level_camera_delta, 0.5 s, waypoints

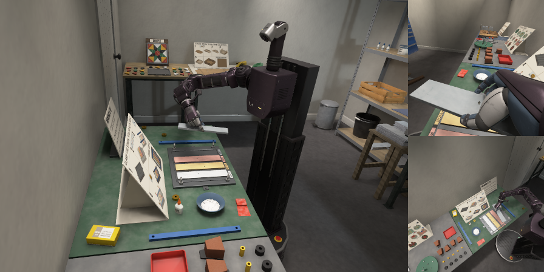R 33 558 1171, 59 81 -3, -1 -3 -100, 28, tips 14 13 105, 12 69 105, 5 38 53, -9 36 47, -18 35 43. Base. Camera 765, 3 46 89, 100 -7 0

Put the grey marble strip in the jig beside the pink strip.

R472624565499480502485t503528493i503473494m500500501r500500500l500500500 B500500500
